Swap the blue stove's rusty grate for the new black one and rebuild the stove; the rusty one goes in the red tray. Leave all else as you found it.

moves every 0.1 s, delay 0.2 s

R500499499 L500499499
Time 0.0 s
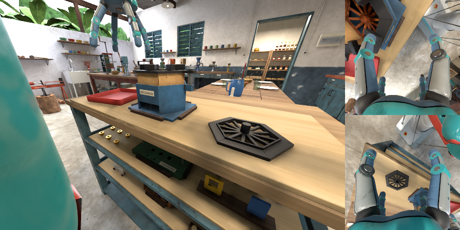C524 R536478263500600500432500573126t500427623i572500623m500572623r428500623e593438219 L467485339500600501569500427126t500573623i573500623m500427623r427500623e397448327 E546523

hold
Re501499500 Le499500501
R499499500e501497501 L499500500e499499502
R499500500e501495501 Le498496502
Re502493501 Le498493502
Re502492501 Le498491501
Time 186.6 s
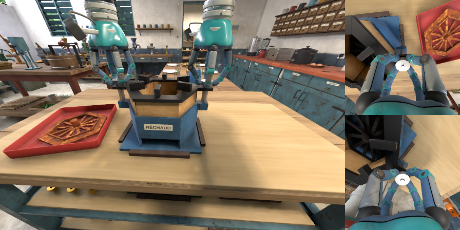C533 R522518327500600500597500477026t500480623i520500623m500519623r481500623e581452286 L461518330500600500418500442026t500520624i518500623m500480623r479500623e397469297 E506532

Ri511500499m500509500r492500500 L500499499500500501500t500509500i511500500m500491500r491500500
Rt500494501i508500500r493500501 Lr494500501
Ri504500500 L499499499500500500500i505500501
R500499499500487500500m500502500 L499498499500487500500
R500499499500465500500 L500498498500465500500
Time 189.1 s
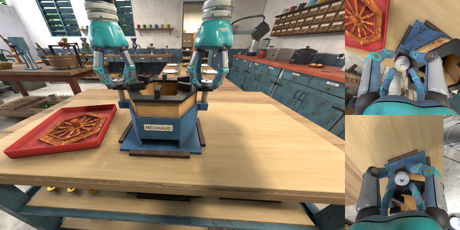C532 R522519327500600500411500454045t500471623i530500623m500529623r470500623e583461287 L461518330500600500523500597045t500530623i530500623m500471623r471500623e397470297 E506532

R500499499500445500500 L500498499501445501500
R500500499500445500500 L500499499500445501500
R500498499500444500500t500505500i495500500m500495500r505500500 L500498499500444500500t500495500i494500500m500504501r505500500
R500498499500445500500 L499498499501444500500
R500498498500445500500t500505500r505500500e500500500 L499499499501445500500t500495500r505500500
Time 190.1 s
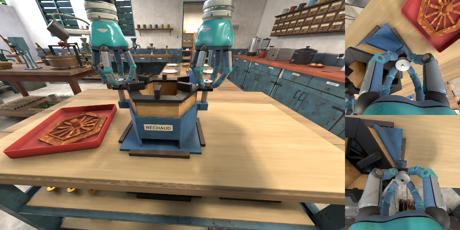C533 R522519326500600500574500433030t500479623i523500623m500522623r478500623e583463287 L461518330500600500401500486031t500521623i521500624m500477624r478500623e397470297 E506532

Ri495500500m500495500r505500500 Lt500495498i493500497m500508497r508500497
R500499499500513500500t500506497i494500497m500494497r507500497 L500499499500512500500t500486493i480500489m500521489r521500489
R500499499501534500500t500517493i481500490m500482490r519500490 L500499499500535500500t500478487i470500480m500530480r532500480
R500499499501549500500t500524488i471500481m500472481r529500480e500497500 L500499499500550500500t500483490i476500485m500525485r527500485
R500498499500555500500t500519491i477500486m500477486r524500485 L500498500500555500500r526500485
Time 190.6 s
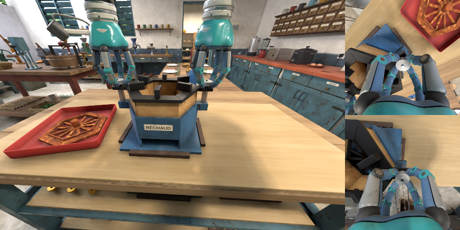C532 R522519326500600500565500424025t500480623i520500623m500518623r481500624e583463287 L461518330500600500400500499024t500519623i517500623m500481623r479500623e397470297 E506532

R500498499500556500500i477500487m500478487r523500486 L501498499500556500500t500484491
R500497499500555500500t500517491e499497500 L501498499500555500500i477500486
R501497498500555500500 L501498499500555499500t500482490i474500484m500527483r528500483
R501498498500555500500e499494500 L501498499500556499500t500479488i471500480m500530480r531500480
R501498498500555500500t500520490i475500485m500475485r526500484 L501497498500556500500t500477486i469500477m500532477r533500477
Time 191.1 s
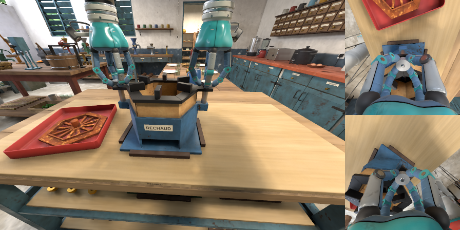C533 R522519326500600500469500405022t500482623i518500622m500517622r483500622e583463287 L461519330500600500447500585023t500518623i517500623m500482623r480500623e398470297 E506532

R501497498500555500500t500522488i472499482m500472482r529499481 L502497498500556500500
R501497498500556500500t500524486i469499479m500470479r531499478 L502497498500556500500i469500478
R501497498500556500500 L501497498500556500500r532500478
R501497497500556500500e499495500 L501497498500556500500
R501497497500556500500i470499479r531499478 L501497497499556500500
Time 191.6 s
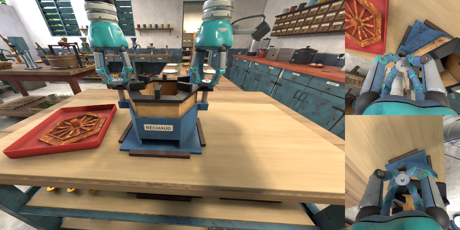C533 R522519327500600500402500478021t500482623i518500622m500517622r483500622e583461287 L461518331500600500546500589023t500518622i517500623m500482623r481500622e397470297 E506532

R500497497500555500500 L501497497499555500500
R500497497501555501500e500497500 L501497497499556500500
R500497497501555500500 L501497497500556499500
R500497497500555500500e498494500 L500497497500556499500
R500497497500555501500 L500497497500555500500
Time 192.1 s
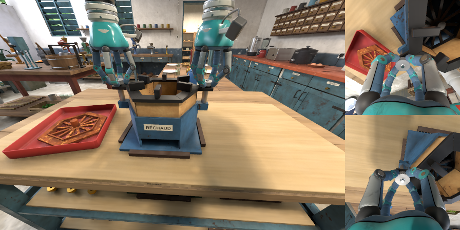C533 R522519327500600500432500573021t500482623i518500622m500517622r483500622e583459287 L461518331500600500600500504023t500518622i517500623m500482623r481500622e398469297 E506532

R500497497501555501500 L500497497500555500500
R500497497500555500500 L500497497499556500500
R499497497500555500500e499494499 L500497497499556500500
R499497497501556500500 L500497497500556500500
R500497497501556500500 L499497497500556500500
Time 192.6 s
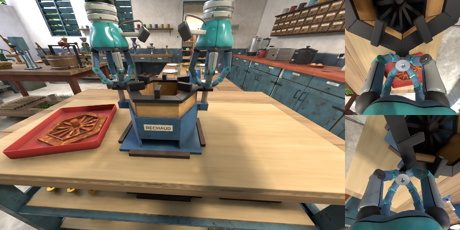C533 R522519326500600500528500596021t500482623i518500622m500517622r483500622e583457286 L461519331500600500554500416023t500518622i517500623m500482623r481500622e397469297 E506532

R499497498500555500500e498493499 L499497498500555500500
R499497498500555500500 L499497498500555500500
R499497498501555500500t500512494i483500491m500483491r517500491 L499497498500556500500t500488494i482500491m500518491r518500491
R500497498501555500500t500499500i499500500m500499500r501500500 L500497498500556501500t500499500i499500500m500501500r501500500
R500497498500543500500t500498500i501500500m500501500r499500500e498492499 L500497498500543501500t500501500i501500500m500499500r499500500
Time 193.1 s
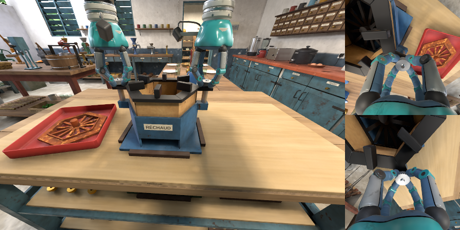C533 R522519326500600500597500525021t500482623i518500622m500517622r483500622e582454286 L461518330501600500455500411023t500518622i517500623m500482623r481500622e397469297 E506532

R500497498500521500500t500498500i502500500m500503500r497500500 L499497499500521500500t500503500i503500500m500498500r498500500
Rt500497499i503500499m500503499r497500499 Lt500503499i503500499m500497499r498500499
R500499499t500493500i507500500m500508500r491500500 L500498499t500508499i509500499m500492499r493500499
Rt500492500i510500500m500509500r490500500 Lt500508500i510500499m500491499r492500499
Ri507500501m500508501 Li508500500m500493500r494500500
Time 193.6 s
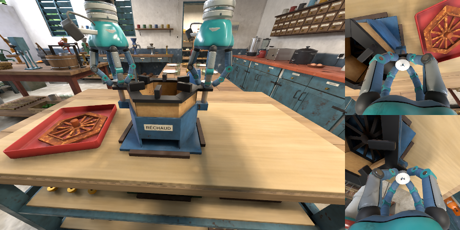C532 R522518326500600500597500476028t500478623i522500623m500520622r480500622e581451286 L461518331500600500417500444030t500522623i521500623m500478623r477500623e397469297 E506532

Ri504500500
R500498499500496500500 L500499499500496500500
R500498499500477500500t500499500 L500499499500477500500
R500499499500457500500m500501500 L500499499500457500500t500501500
R500499499500447500500 L500498499500447500500
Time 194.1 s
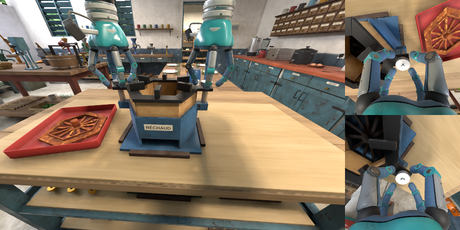C532 R522518326500600500598500482044t500471623i530500623m500529623r471500623e581452286 L461518331500600500421500438045t500529623i529500623m500471623r471500623e397469297 E506532

R500499499500445500500 L500498499501445500500
R499498499500445500500e499503501 L500499499501445500500
R500498499500445500500 L499499499500445500500
R500498499500444500500 L499498499500445500500
R500499499500444500500 L500498499500445500500
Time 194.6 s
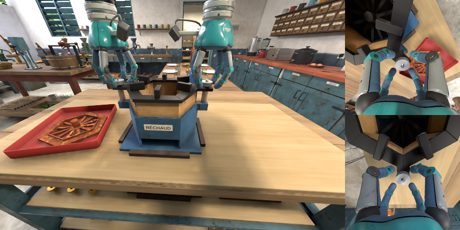C532 R522518327500600500569500572046t500470623i530500623m500529623r471500623e582455287 L461518331500600500508500400046t500530623i529500623m500470623r471500623e397470297 E506532

R500499499500445500500 L500498499501445500500
R500499499500445500500e500501500 L500499498501445501500
R499498499500445500500 L500499498500445500500e500498500
R500497499500445500500 L500498499500445500500
R500499499500444500500 L500498500501445500500
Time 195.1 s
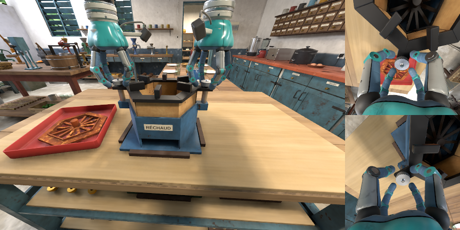C532 R522519326500600500472500596046t500470623i530500623m500530623r471500623e583457287 L461518330500600500590500456046t500530623i529500623m500470623r471500623e397470297 E506532

R500499499500444500500 L500499499501445500500
R500499499500445500500 L500499499500446500500
R500498499500445500500 L500498499500445500500
R500498499501445500500e501502500 L500498498500445500500
R500499499500445500500 L500499498501445500500
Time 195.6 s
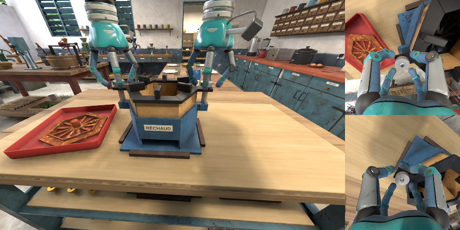C532 R522519326500600500403500525046t500470623i530500623m500530623r471500623e583460287 L461519331500600500584500554046t500530623i529500623m500470623r471500623e397470297 E506532

R500499499500445499500 L500499499501445501500
R500499499500445500500e500501500 L500498500500445500500
R500498499500445500500 L500498499500445500500
R500498499500445500500 L499499499500445500500e500498500
R500499499500445500500 L500499499500446500500
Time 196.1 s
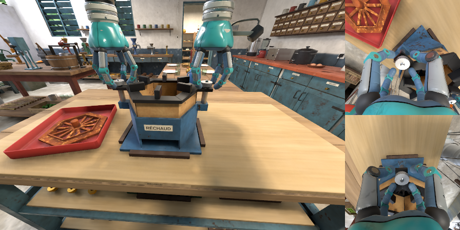C533 R522519327500600500429500429046t500470623i530500623m500530623r471500623e583462287 L461518330500600500496500600046t500530623i529500623m500470623r471500623e397470297 E506532

R500498500500444500500t500504500i496500500m500496500r503500500 L500498499501445500500t500497500i497500500m500503500r503500500
R500498499500445500500m500495500r504500500 L500499499501445501500t500496500i496500500m500504500r504500500
R500499499500445500500t500505500i496500500m500495500 L500498499500445500500m500504500
R500499499500444500500t500505500i496500500m500495500r504500500e500500500 L500498499500445500500t500496500i496500500m500504500r504500500e500502500
R500498499500448500500t500504500i496500500m500495500r504500500 L500499499500448500500t500496500i496500500m500504500r504500500
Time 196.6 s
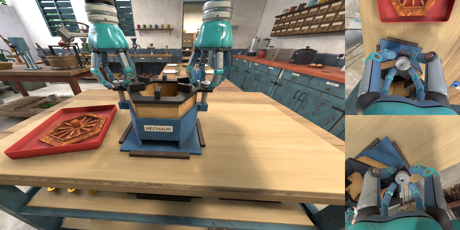C532 R522519327500600500524500403039t500473623i527500623m500526623r473500623e583464287 L461519330500600500413500549041t500527623i527500623m500473623r473500623e397470297 E506532

R500498499500468500500t500504500i496500500m500495500r504500500 L500499499500468500500t500496500m500504500r504500500
R500499499500489500500t500504500i496500500m500495500r504500500 L500498499500489500500t500496500i496500500m500504500r504500500
Rt500504500i496500500m500495500r504500500 Lt500496500i496500500m500504500r504500500
Rt500499500i496500500m500495500r504500500 Lt500496500i496500500m500504500r504500500
Ri495500500m500500499r504500500 Lt500496500i496500500m500504500r504500500
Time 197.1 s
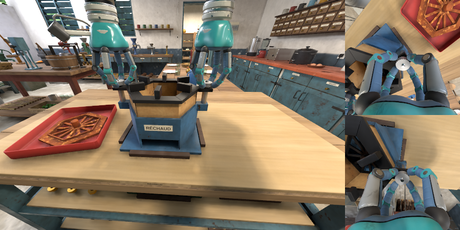C532 R522519327500600500575500434028t500479623i522500623m500520623r478500623e583464287 L461519330500600500400500491030t500521623i522500623m500478623r478500623e397470297 E506532

R500499499500503500500t500502500i499500500m500497499r501500500 L500499498500504500500t500501500i496500500m500505500r499500500
R500499499501522500500t500512495i486500493m500484492r513500493 L500499498500522500500i496500500m500499500
R500499499501543500500t500521490i474500485m500472484r526500485 L500499499500542500500i495500500m500499500
R500498499500553500500t500524485i468500477m500466476r532500478e499497500 L500499499500551500500t500490496i489500495m500513494r515500494
R500498499500554500500i470500479m500468477 L500498499500552500500t500482492i479500487m500524487r525500487e500497500
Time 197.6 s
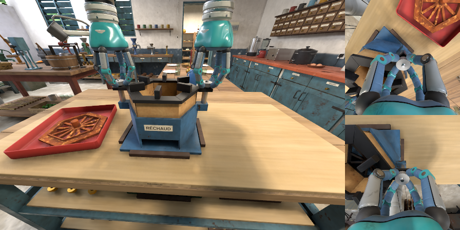C532 R522519327500600500558500419023t500481623i518500622m500518623r481500622e583464287 L461519330500600500401500514027t500521623i518500623m500480624r478500623e397470297 E506532

R500497499500554500500r530500480 L500498499500552500500t500483492m500522488r524500488
R500497499501555500500i471500480 L500498499500553500500t500482491i477500485m500524486r526500486
R500497499501555500500t500522487 L500498499500554499500i477500486
R500497499500554500500e500495499 L501498499500553499500
R500497499500554500500 L501498499500553500500m500523487r524500487
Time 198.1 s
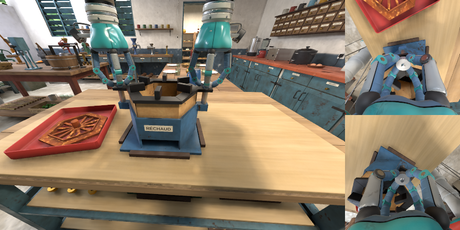C533 R522519327500600500461500408021t500482622i517500622m500517622r482500622e583463287 L461519330500600500456500590023t500519623i517500622m500483622r480500623e397470297 E506532

R500497499501555500500 L501497499500553500500t500481490i476500484m500525485r526500485
R501497499501555500500 L501498498499553500500t500479488i473500482m500527483r529500483
R501497499500555500500e501495499 L502498498500553500500t500477487i470500479m500530480r531500480
R501497499500554500500 L502497498500553500500t500476485i469500477m500531478r533500478
R501497499501555500500 L502497497500554500500r532500478
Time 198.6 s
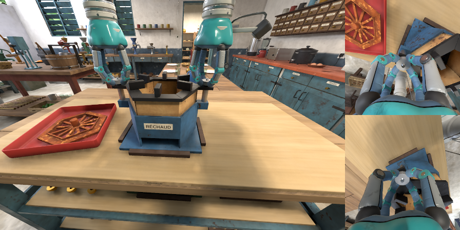C533 R522518327500600500401500485021t500482622i517500622m500517622r482500622e583460287 L461518330500600500552500586022t500519623i517500622m500483622r481500623e397469297 E506532

R501497499501555500500 L502497497499554500500
R501497498500554500500e499496500 L501497497499553500500
R501497498500555500500 L501497497499554500500
R501497498501555500500e499495500 L501497496500554500500
R501497498501554500500 L501497496500554500500
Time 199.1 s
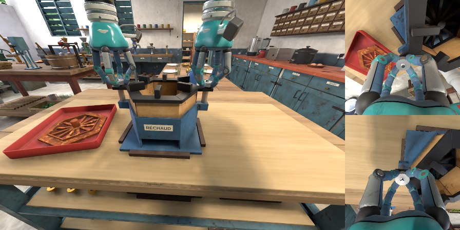C533 R522519327500600500436500576021t500482622i517500622m500517622r482500622e583459287 L461519331500600500600500504022t500518622i517500622m500483622r481500623e397469297 E506532

R501497498500552500500e500495499 L501497496499552500500
R500497498500543500500 L500497496499542500500
R500497498500531500500 L500497496500532500500
R500497498500517500500 L500497495500518500500i470500478m501530479
L499497494499507501500i472500480m501527482
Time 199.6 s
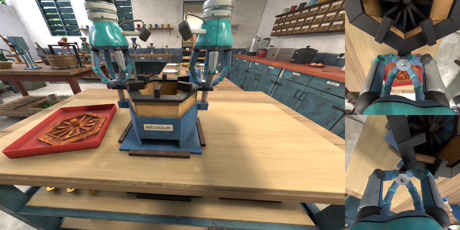C533 R522519326500600500520500598021t500482622i517500622m500517622r482500622e582457286 L461518331500600501567500426022t500520623i515500622m500485622r480500623e397469296 E506532

Lm501528481r535501477
hold
R500497498501504500500 Lt500481489i478501486m501522486r528501484
R500497498501517500500 Lt500493497i492500496m500508496r511500496
R500497498500527500500t500523486m500468477r529500481 L498498494500501500500t500501500i501500500m500499500r499500500
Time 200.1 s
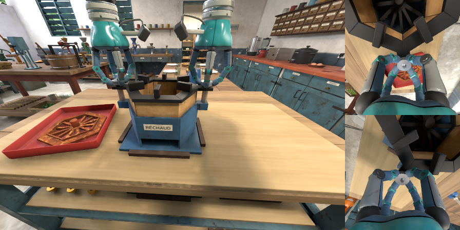C533 R522519326500600500529500596021t500482622i517500622m500517622r482500622e582457286 L462518331500600500560500420021t500519623i515500622m500484622r479500623e398469297 E506532

R500497498500521500500 Lt500502500i502500500m500499500r498500500
Re500495499 Lt500504500i502500500m500499500r496500500
L499499497t500505500i502500499m500498499r495500500
R500497498500502500500 L499499498t500508500i511500500m500491499r493500500
Li513500500m500489499
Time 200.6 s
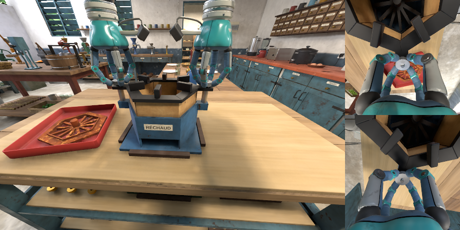C533 R522519327500600500553500585021t500482622i517500622m500517622r483500622e582456286 L461518330500600500559500419029t500522623i519500623m500480623r476500623e397469297 E506532

Lt500496501i503500501m500498501r506500500
Lt500496501i502500501m500498501r506500500
Li501500501m500498501
Lt500494499i502500500r506500499
Lt500494500r506500500
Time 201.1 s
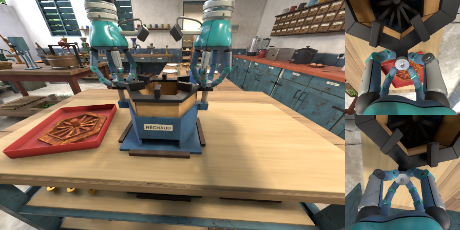C533 R522519327500600500554500584021t500482622i517500622m500517622r483500622e582456286 L461518330500600500559500419037t500524624i527500623m500473623r477500624e397469297 E506532

Lt500494500m500499500
Lt500495500r501500500
Lt500493497i489500497m500511497r510500495
Lt500488493i480500492m500521492r519500489
Lt500482489i472500487m500528487r527500483
Lt500481488i477500487m500524487r528500482
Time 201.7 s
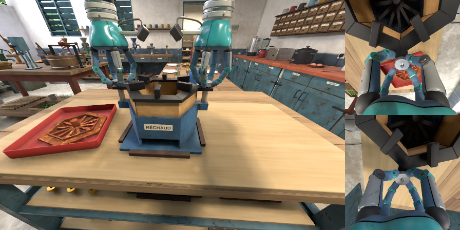C533 R522519327500600500554500584021t500482622i517500622m500517622r483500622e582456287 L461518330500600500559500419033t500518624i528500623m500471623r481500624e397469297 E506532

Lt500479486i477500486m500524486r530500479
Li476500486m500524485r531500478
hold
L500497500500508500500r530500479
Ri471501481r528501482 L500497500500523500500
L500496500501525500500
L501496500501514500500
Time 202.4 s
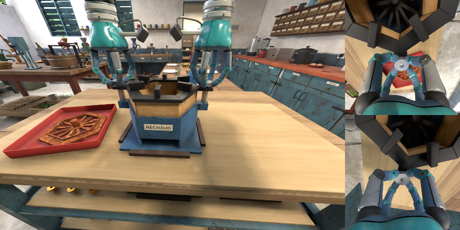C533 R522519327500600500554500584021t500482622i517500622m500517622r483500622e582456286 L461518330500600499555500416022t500516622i519500620m500480620r483500622e397469297 E506532

hold
hold
R500497498500517500500 L500497500500517499500
R500497498500530500500 L500497500500530499500
R500497498500522500500 L501497500501523500500
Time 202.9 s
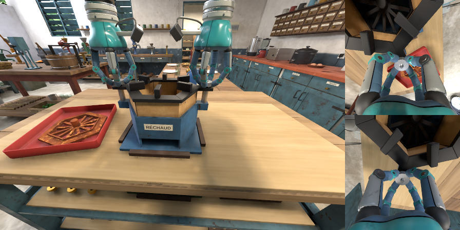C533 R522519327500600500554500584021t500482622i517500622m500517622r483500622e582456287 L461518330499600500535500406022t500515622i519500620m500480620r484500622e398469297 E506532

R500497498500509500500 L501497500i476501485m499524486r530501479
hold
Li476501485m499524486r530501479
Rt500518490i477501487m501474484r522501488 Lt500484491i481501490m499519490r524501486
Rt500506498i491500497m500490496r508500497 Lt500495497i493500497m500507497r509500496
Rt500499500i501500500m500501500r499500500 Lt500501500i501500500m500499500r499500500
Rt500498500i502500500m500502500r498500500 Lt500502500i502500500m500498500r498500500
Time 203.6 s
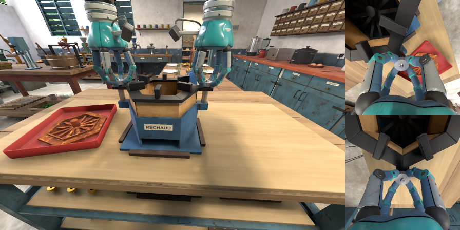C533 R522519327500600500574500567022t500482622i518500622m500517623r482500622e582455286 L461518330500600500509500400022t500516622i519500620m500480620r483500622e397469297 E506532

Rt500497499i503500499m500502499r497500499 Lt500503500i503500500m500497500r498500500
Rt500496499i503500499m500503499r496500499 Lt500503500i504500500m500496500r497500499
Rt500493500i507500499m500508499r493500500 Lt500508500i507500501m500493501r493500499
Rt500494501i506500500m500508500r494500501 L500498499t500507501i505500502m500494502r491500500
Ri505500501m500505501 Li503500502m500497502r494500501
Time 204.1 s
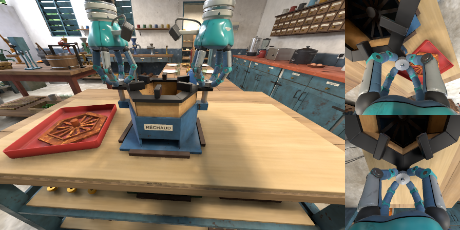C532 R522518327500600500575500566030t500478622i522500622m500521623r479500621e582455287 L461518330500600500507500400031t500520622i523500621m500476621r479500622e397469297 E506532

Rr497500501
R500497499t500495501i506500501m500505501r494500501 L500497499t500506500i505500501m500496501r495500501
R500489499t500486500i513500500m500513500r486500500 L500489499t500514500i514500500m500488500r487500500
R501479498t500479500i521500500m500521500r478500500 L499479498t500522500i522500500m500479500r479500500
R504469495t500480500i520500500m500521500r479500500 L495469495t500520500i521500500m500480500r479500500
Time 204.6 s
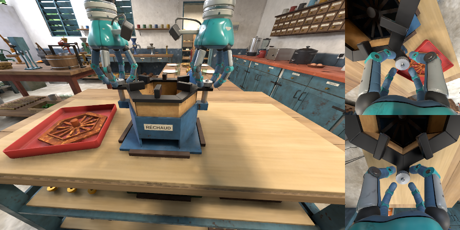C533 R522518326500600500575500566045t500471623i529500623m500529623r471500623e582455286 L461517330500600500507500400045t500529623i529500623m500471623r471500623e397469297 E506532

R508463491 L491463491m500485500
R514463484i508500500 L484463485
R520468476e525478487 L478468479
R524475471 L473475475r499500500
R526481469 L471481473
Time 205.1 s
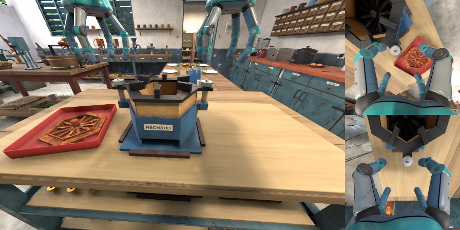C533 R527501321500600500575500566088t500449623i551500623m500551624r449500623e587447283 L456501326500600500507500400089t500551623i551500623m500449623r449500623e394461295 E506532

R523487473 L474487476499500500500
R518491480 L480490481
R510495489 L489495490
hold
L500499499
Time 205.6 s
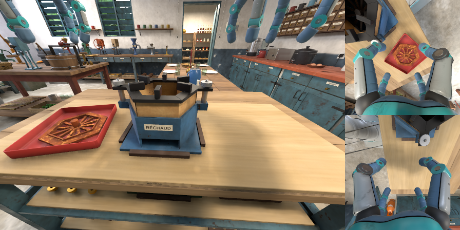C532 R538494308500600500575500566089t500449623i552500623m500552624r449500623e602440275 L443493314500600500507500400090t500551623i551500623m500448623r448500623e380456285 E506532

hold
hold
hold
hold
L500499500
hold
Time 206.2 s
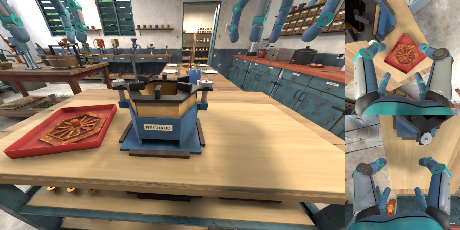C532 R539494308500600500575500566089t500449623i552500623m500552624r449500623e603440275 L443493314500600500507500400090t500551623i551500623m500448623r448500623e379456284 E506532

hold
hold
hold
hold
hold
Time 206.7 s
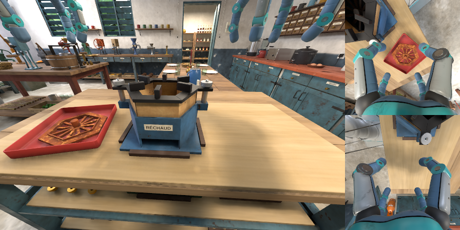C532 R539494308500600500575500566089t500449623i552500623m500552624r449500623e603440275 L443493314500600500507500400090t500551623i551500623m500448623r448500623e379456285 E506532

hold
hold
hold
hold
hold
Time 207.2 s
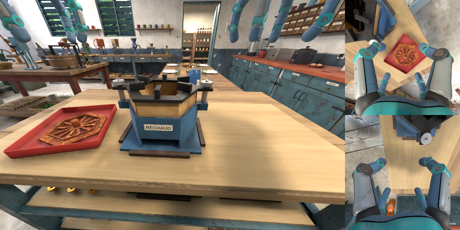C532 R539494308500600500575500566089t500449623i552500623m500552624r449500623e603440275 L443493314500600500507500400090t500551623i551500623m500448623r448500623e379456285 E506532

done
